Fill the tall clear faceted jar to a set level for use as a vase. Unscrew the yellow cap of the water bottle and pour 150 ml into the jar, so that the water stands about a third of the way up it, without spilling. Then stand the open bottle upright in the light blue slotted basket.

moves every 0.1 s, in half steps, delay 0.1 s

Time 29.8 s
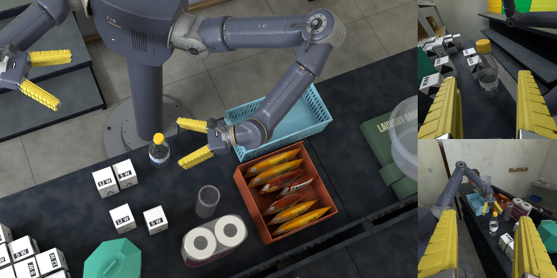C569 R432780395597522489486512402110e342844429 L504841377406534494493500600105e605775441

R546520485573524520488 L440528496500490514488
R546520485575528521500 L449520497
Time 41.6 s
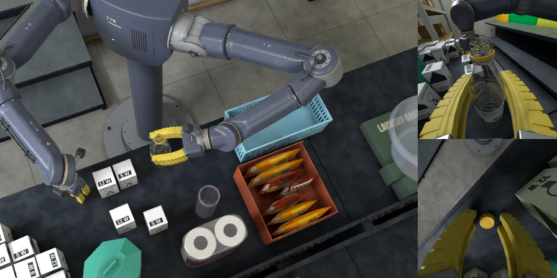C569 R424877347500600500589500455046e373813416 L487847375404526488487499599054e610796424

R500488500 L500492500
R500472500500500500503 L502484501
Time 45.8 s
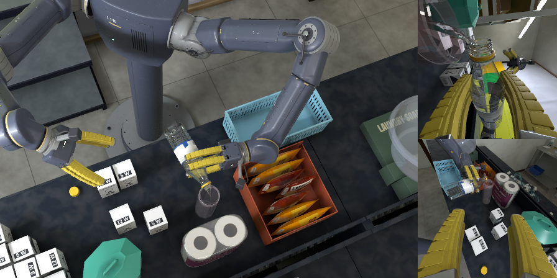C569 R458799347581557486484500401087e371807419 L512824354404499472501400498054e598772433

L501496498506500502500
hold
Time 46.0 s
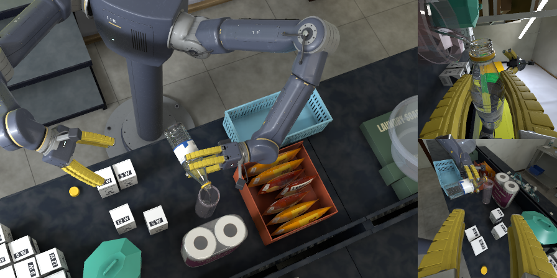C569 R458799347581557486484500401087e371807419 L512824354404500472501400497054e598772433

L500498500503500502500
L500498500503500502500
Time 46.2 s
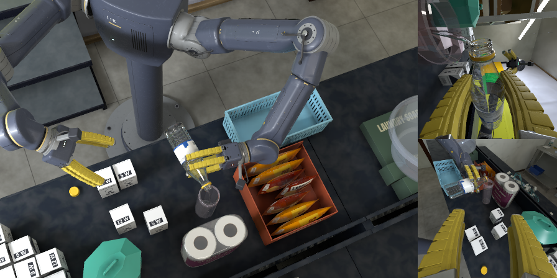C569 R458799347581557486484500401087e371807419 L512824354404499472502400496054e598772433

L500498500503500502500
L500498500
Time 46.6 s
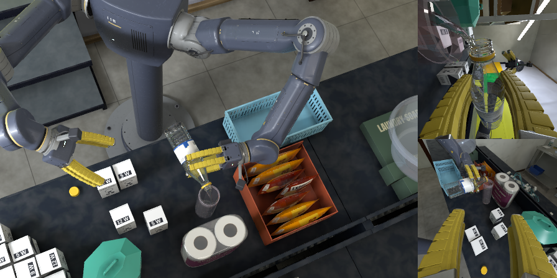C569 R458799347581557486484500401087e371807419 L512824354404499472503400494054e598772432

L500498500503500502500
hold
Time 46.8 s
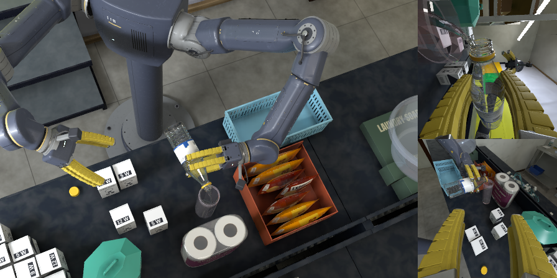C569 R458799347581557486484500401087e371807419 L512823354404498472504400493054e598772432

L500498500
L500498500502500501500
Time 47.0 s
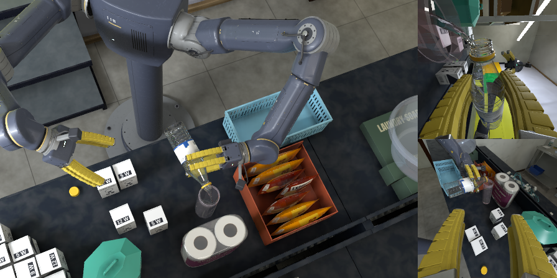C569 R458799347581557486484500401087e371807419 L512823354404498472504400492054e598772432

hold
hold
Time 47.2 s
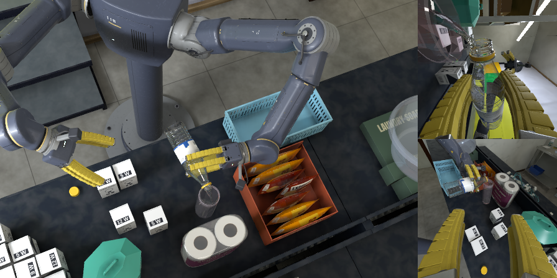C569 R458799347581557486484500401087e371807419 L512823354404498472505400492054e598772432

L500498500502500501500
Le494494498
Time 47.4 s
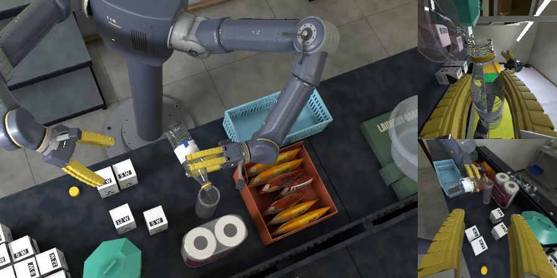C569 R458799347581557486484500401087e371807419 L512823354404498472505400492054e598772432

hold
hold
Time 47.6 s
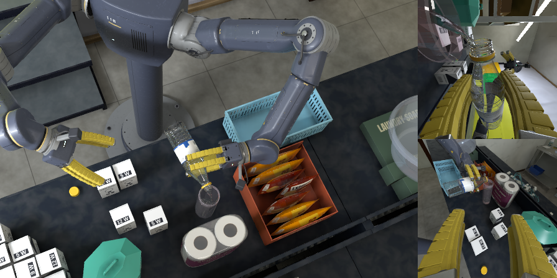C569 R458799347581557486484500401087e371807419 L512823354404498472505401491054e597771432

L500500500502500501500
L500498500
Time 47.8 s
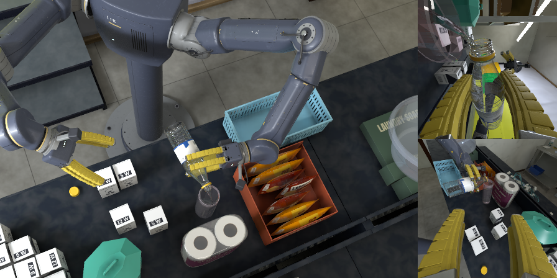C569 R458799347581557486484500401087e371807419 L512823354404497472505401491054e597771432

L500498500
hold
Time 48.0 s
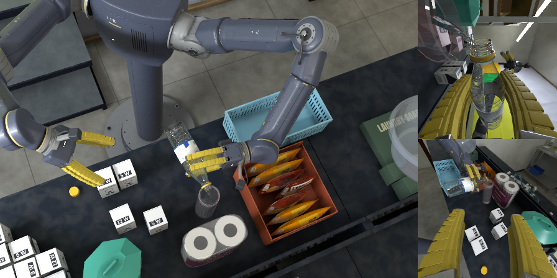C569 R458799347581557486484500401087e371807419 L512823354404497472506401491054e597771432

L500500500502500501500
hold
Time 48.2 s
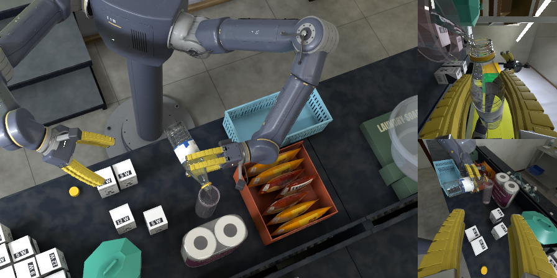C569 R458799347581557486484500401087e371807419 L513823354404497472506401491054e597771432

L500498500
hold
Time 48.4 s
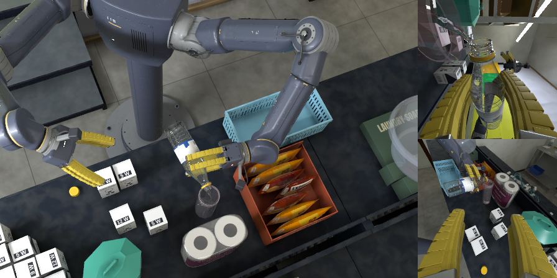C569 R458799347581557486484500401087e371807419 L512823354404497472506401490054e597771432

hold
hold
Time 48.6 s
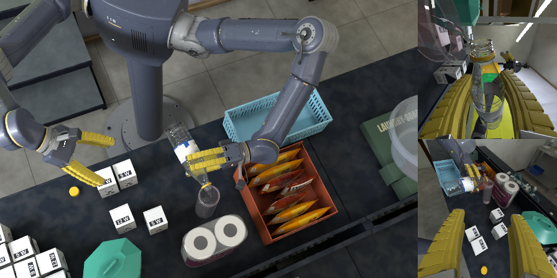C569 R458799347581557486484500401087e371807419 L513823354404497472506401490054e597771432

hold
hold
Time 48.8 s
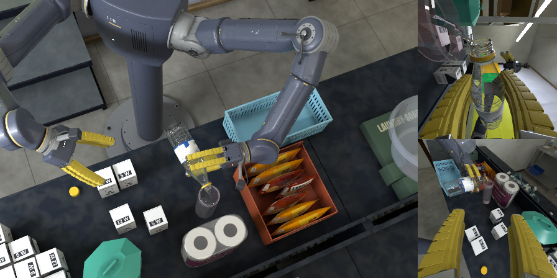C569 R458799347581557486484500401087e371807419 L513823354404497472506401490054e597771432

L500500500502500501500
hold
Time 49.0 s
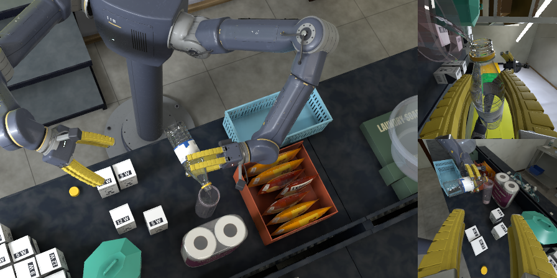C569 R458799347581557486484500401087e371807419 L513823354404497472506401490054e597771432

hold
L500498500
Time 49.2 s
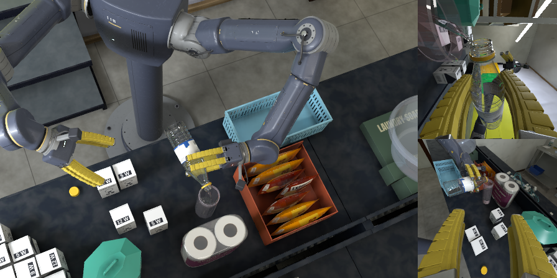C569 R458799347581557486484500401087e371807419 L513823354404497472506401489054e597771432

hold
hold
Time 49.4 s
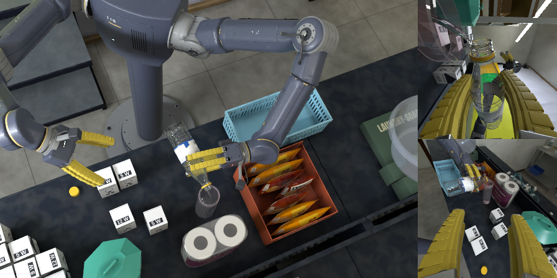C569 R458799347581557486484500401087e371807419 L513822354404497472507401489054e597771432

hold
hold
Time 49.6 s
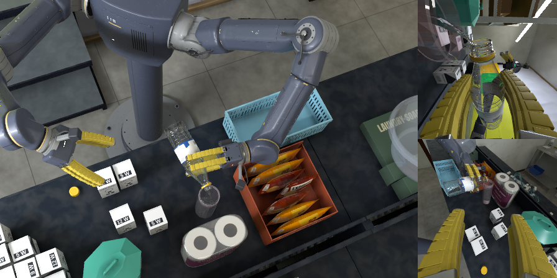C569 R458799347581557486484500401087e371807419 L513822354404497472506401489054e597771432

hold
hold
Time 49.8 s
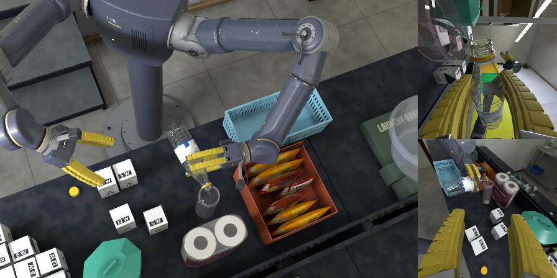C569 R458799347581557486484500401087e371807419 L513822354404497472506401489054e597771432

L500500500503500499500
hold
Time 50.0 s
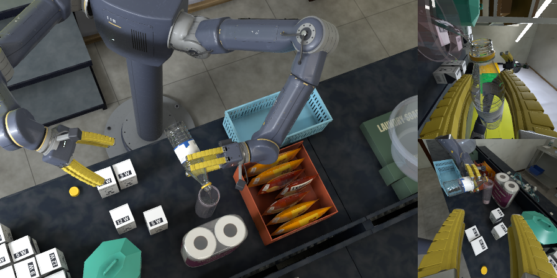C569 R458799347581557486484500401087e371807419 L513822354404497472506401489054e597771432

hold
hold
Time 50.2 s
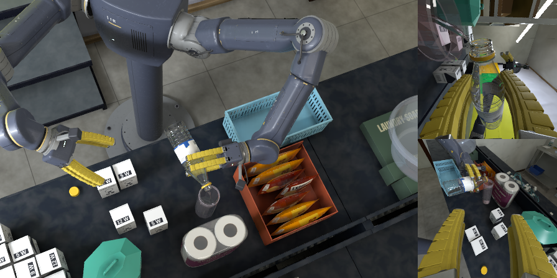C569 R458799347581557486484500401087e371807419 L513822354404497472506401488054e596771432

hold
L500498500
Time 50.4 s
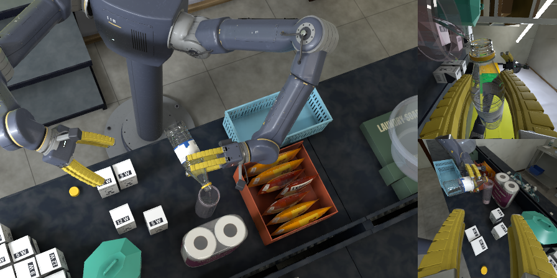C569 R458799347581557486484500401087e371807419 L513822354404497472506401488054e596771432

hold
hold
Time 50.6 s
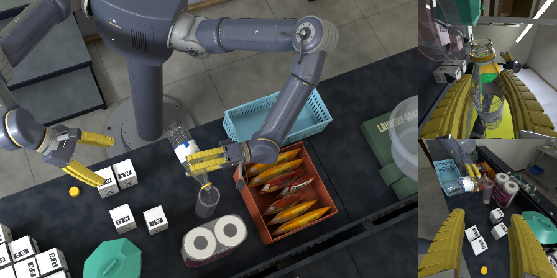C569 R458799347581557486484500401087e371807419 L513822354404497472506401488054e596771432

hold
hold
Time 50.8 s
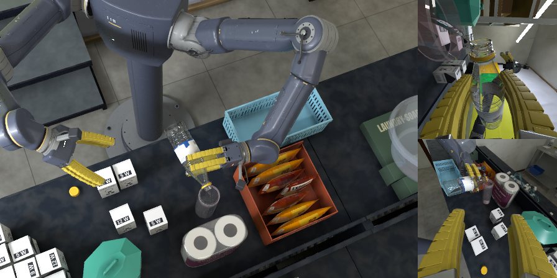C569 R458799347581557486484500401087e371807419 L513822354404497472506401488054e596770432

hold
hold
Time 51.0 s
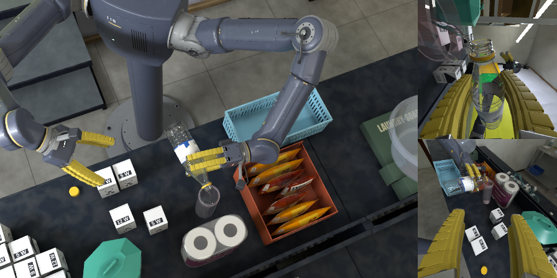C569 R458799347581557486484500401087e371807419 L513822354404497472506401488054e596770432

L499506502492500497500
L499512502482500491500
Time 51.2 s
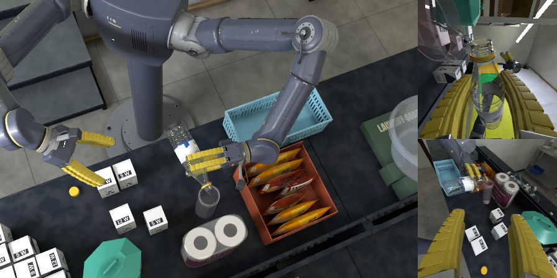C569 R458799347581557486484500401087e371807419 L513822354404497472506401489054e596770432

L498518503476500486500
L497520505472500481500
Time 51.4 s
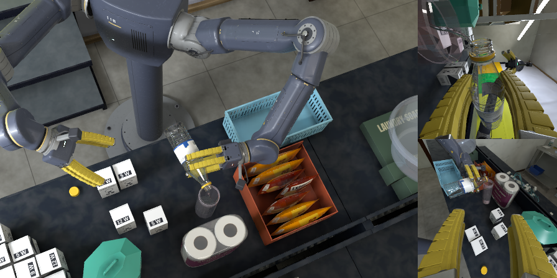C569 R458799347581557486484500401087e371807419 L512824354404499472502400497054e598772432

L498516506473500482500e503500507
L499512504477500485500e501498506
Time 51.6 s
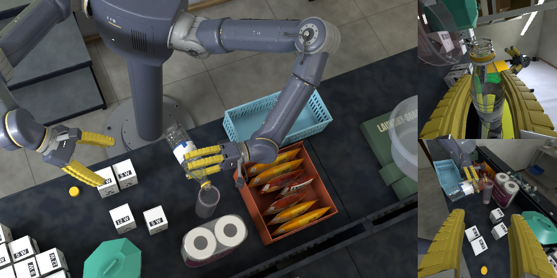C569 R458799347581557486484500401087e371807419 L512826354404503472495400508054e599773433

L499506502487500491500e501498503
hold
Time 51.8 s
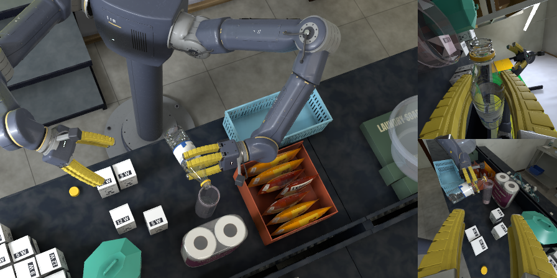C569 R458799347581557486484500401087e371807419 L512827355404505472490402516054e599773434

hold
hold
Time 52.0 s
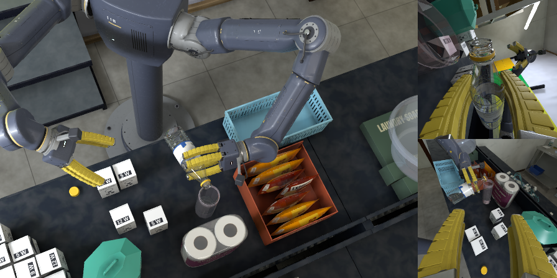C569 R458799347581557486484500401087e371807419 L512827355404505472490402516054e599773434

hold
hold
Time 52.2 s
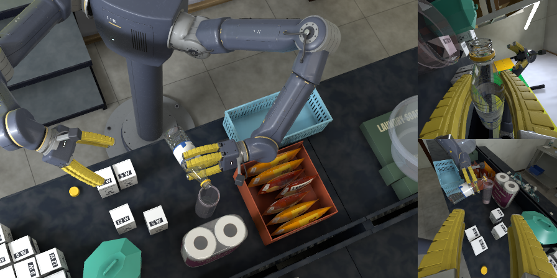C569 R458799347581557486484500401087e371807419 L512827355404505472490402516054e599773434

hold
hold
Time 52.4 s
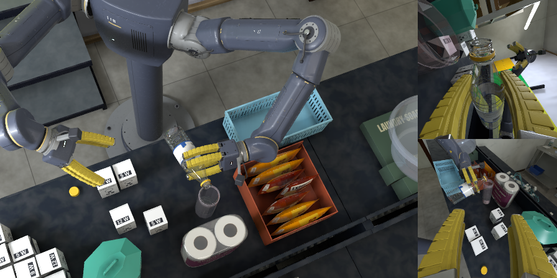C569 R458799347581557486484500401087e371807419 L512827355404505472490402516054e599773434

hold
hold
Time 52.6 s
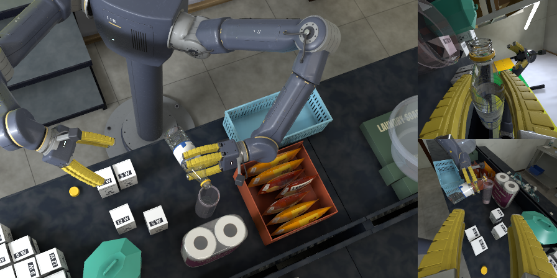C569 R458799347581557486484500401087e371807419 L512827355404505472490402516054e599773434

hold
hold
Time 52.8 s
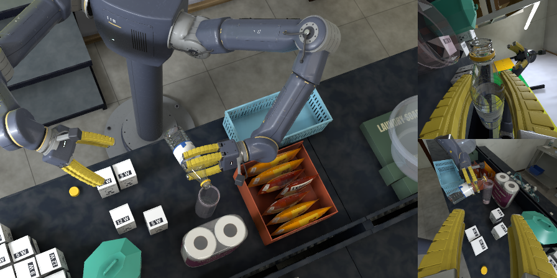C569 R458799347581557486484500401087e371807419 L512827355404505472490402516054e599773434

hold
hold
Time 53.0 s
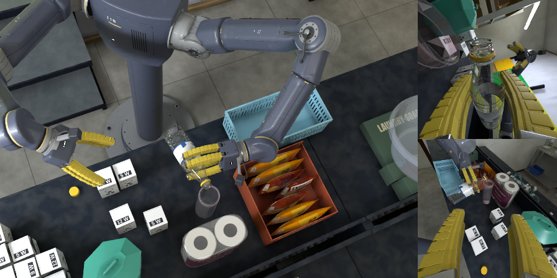C569 R458799347581557486484500401087e371807419 L512827355404505472490402516054e599773434

hold
hold
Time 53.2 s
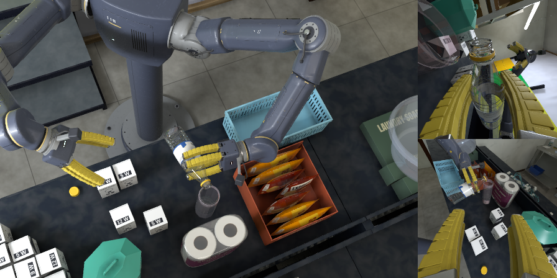C569 R458799347581557486484500401087e371807419 L512827355404505472490402516054e599773434

hold
hold
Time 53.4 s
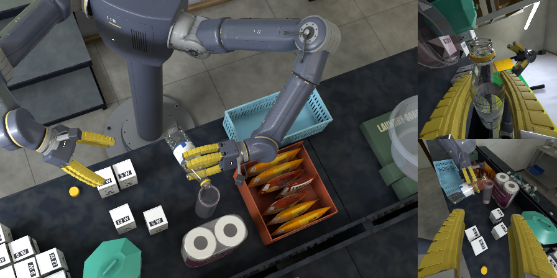C569 R458799347581557486484500401087e371807419 L512827355404505472490402516054e599773434

hold
hold
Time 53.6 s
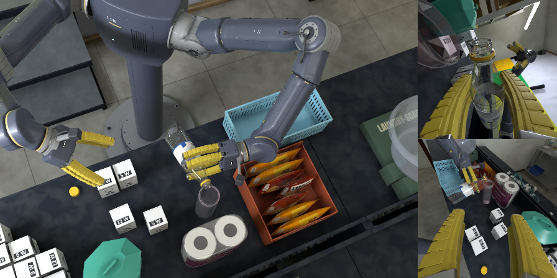C569 R458799347581557486484500401087e371807419 L512827355404505472490402516054e599773434

hold
hold
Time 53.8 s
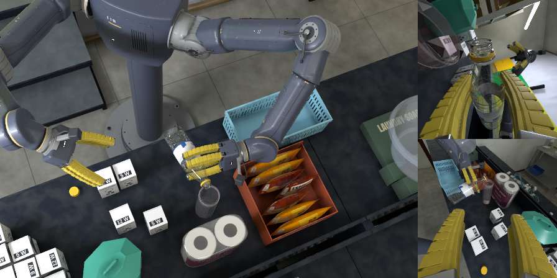C569 R458799347581557486484500401087e371807419 L512827355404505472490402516054e599773434

hold
hold
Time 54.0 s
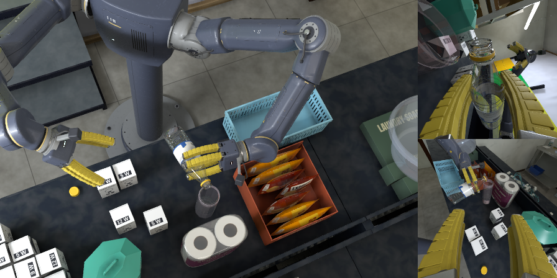C569 R458799347581557486484500401087e371807419 L512827355404505472490402516054e599773434

hold
hold
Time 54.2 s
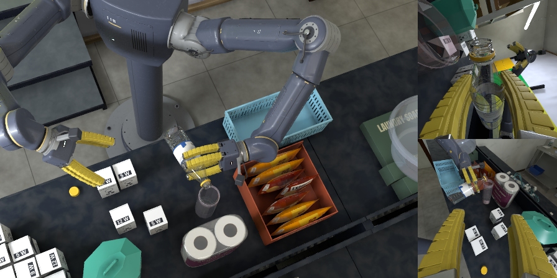C569 R458799347581557486484500401087e371807419 L512827355404505472490402516054e599773434

L499502502497500498500
L498502503492500494500
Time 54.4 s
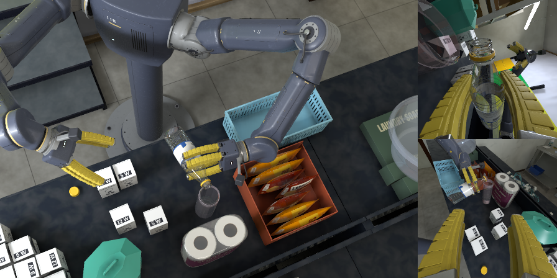C569 R458799347581557486484500401087e371807419 L512827355404506472489402516054e599773434

L497502505484500492500
L496502507477500487500
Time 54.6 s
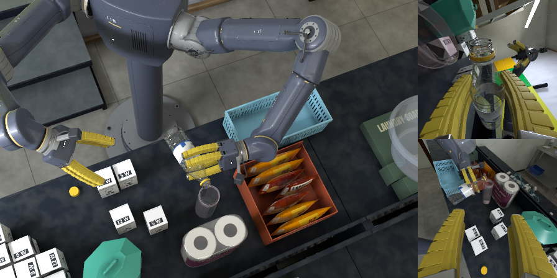C569 R458799347581557486484500401087e371807419 L512828355404507471487403521054e599773434

L495504511475500483500
L494504513472500481500e502492518
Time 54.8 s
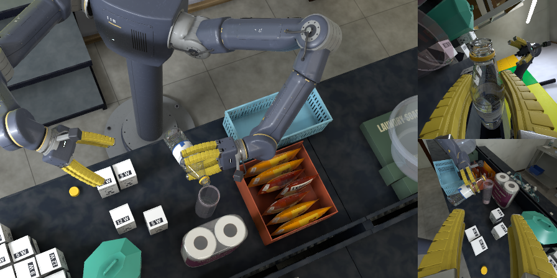C569 R458799347581557487484500401087e371807419 L511828356405509470482406530054e600773435

L498500513467500481500e505492522
L506498516467500481500e507494529
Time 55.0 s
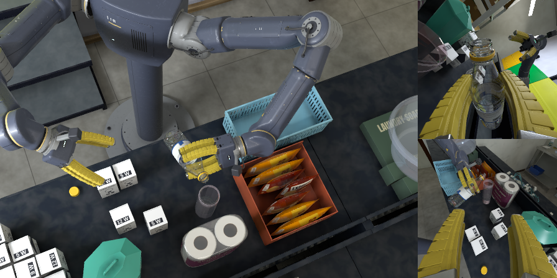C569 R458799347581557487484500401087e371807419 L510828357406512469475412540054e601772437

L515490517467502481500e511494538
L523484520467502481500e509490544
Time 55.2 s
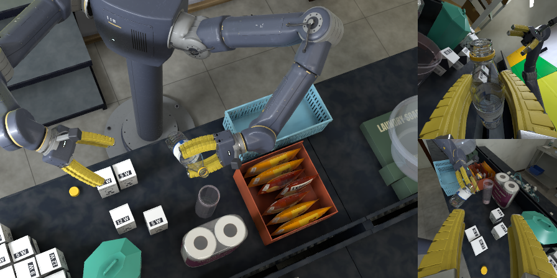C569 R458799347581557487484500401087e371807419 L511828359407515467469420551054e602772440

L527480520467504481500e507488550
L529478522467504481500e509490552
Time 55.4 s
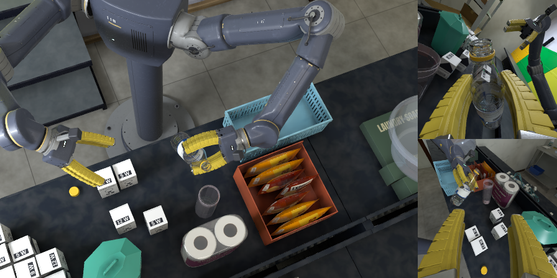C569 R458799347581557487484500401087e371807419 L514826361408518466464429561054e603771445

L532478521466502482500e508492553
L532478521468502483500e508494553
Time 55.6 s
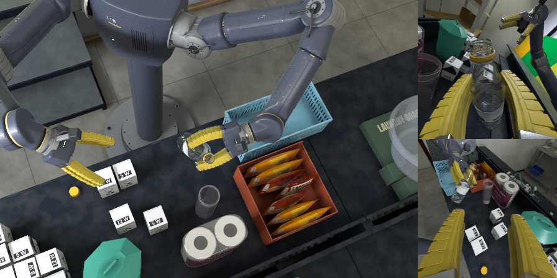C569 R458799347581557487484500401087e371807419 L517824364409521465460440569054e604770451

L532478521469504482500e508496553
L532478521467504481500e507498555
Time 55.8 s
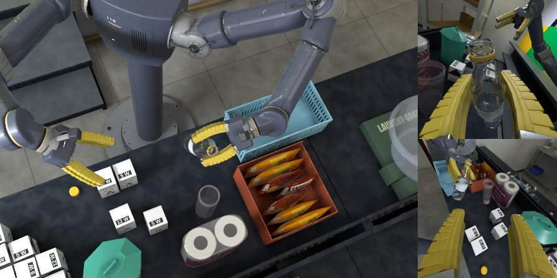C569 R458799347581557487484500401087e371807419 L521821366410522463457452576054e605769457

L532476521467502481500e507500555
L532476521467502481500e508504556
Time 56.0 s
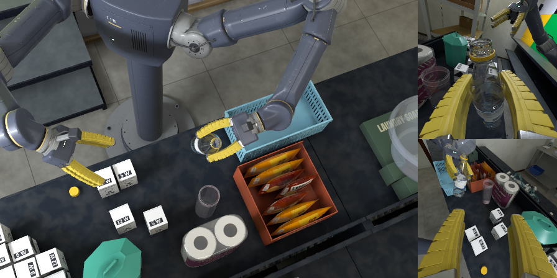C569 R458799347581557487484500401087e371807419 L524819368411524461455465582054e606769463

L533478522468504483500e516516556
L538482525471504486500e522526558
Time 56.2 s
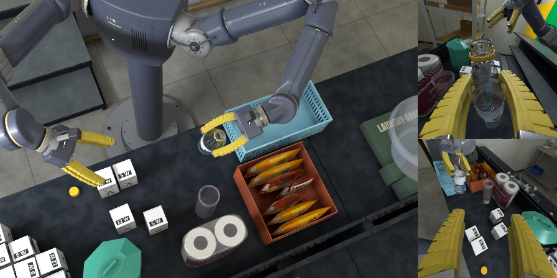C569 R458799347581557487484500401087e371807419 L528816371412525459453479586054e607770469

L549486535477504487500
L558488543483504489500e519528570
